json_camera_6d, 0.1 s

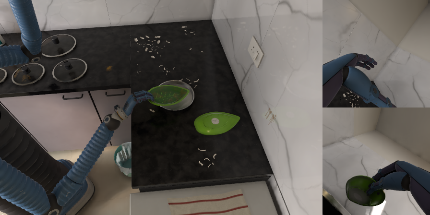R -55 -52 1147, 90 -21 38, 12 -73 -68, 0, tips 15 29 144, 22 45 142, 7 42 142, -10 43 137. L -362 -561 925, 99 10 8, -5 87 -49, 116, tips 15 27 139, 23 -111 142, 6 -111 142, -11 -112 137. Camera 1895, -2 -61 -80
{"right": {"position": [-0.055, -0.052, 1.147], "rotation": [-0.418, -0.652, 0.633, 0.115, -0.729, -0.675], "gripper": 0.000, "thumb": [0.015, 0.029, 0.144], "index": [0.022, 0.045, 0.142], "middle": [0.007, 0.042, 0.142], "ring": [-0.010, 0.043, 0.137]}, "left": {"position": [-0.362, -0.561, 0.925], "rotation": [0.121, -0.482, -0.868, -0.045, 0.871, -0.490], "gripper": 0.116, "thumb": [0.015, 0.027, 0.139], "index": [0.023, -0.111, 0.142], "middle": [0.006, -0.111, 0.142], "ring": [-0.011, -0.112, 0.137]}}

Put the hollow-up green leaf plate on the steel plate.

{"right": {"position": [-0.043, -0.077, 1.166], "rotation": [-0.428, -0.653, 0.625, 0.127, -0.728, -0.673], "gripper": 0.000, "thumb": [0.016, 0.067, 0.138], "index": [0.018, 0.025, 0.130], "middle": [0.005, 0.033, 0.136], "ring": [-0.010, 0.038, 0.134]}, "left": {"position": [-0.362, -0.561, 0.925], "rotation": [0.121, -0.482, -0.868, -0.046, 0.871, -0.489], "gripper": 0.116, "thumb": [0.015, 0.027, 0.139], "index": [0.023, -0.111, 0.142], "middle": [0.006, -0.111, 0.142], "ring": [-0.011, -0.111, 0.137]}}
